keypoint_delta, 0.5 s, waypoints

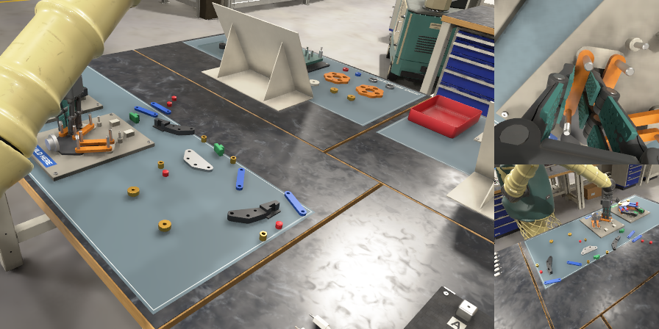R -443 607 1088, 0 100 0, 96 0 -28, 17. Base. Camera 648, 5 54 84, 100 -9 0

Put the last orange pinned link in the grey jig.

R499505499486499505515499496 B500500500
